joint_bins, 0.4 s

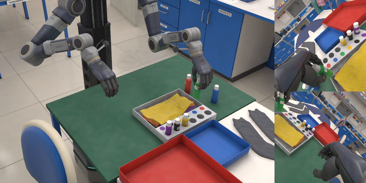R joints 84 49 -90 121 40 -69 19, 445 -242 178, 10 2 -99, 97 20 10, 43, tips 15 18 124, 21 76 126, 4 75 126, -13 76 122, -27 78 109. L joints -1 32 -4 84 5 -78 -2, 600 149 138, 2 -3 -100, -99 14 -3, 24, tips 15 -27 124, 21 -67 125, 4 -66 125, -13 -61 121, -28 -63 109. Torso joints 635. Base. Camera 1423 -799 958, -66 48 -57, 58 81 0

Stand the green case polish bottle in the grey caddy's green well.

128 128 128 128 128 128 128 114 128 128 128 128 128 128 128 128 128 128 128 128 128 128 128 110 157 122 79 123 148 143 25 128 128 128 128 128 128 128 128 128 128 128 128 128 128 128 128 128 128 128
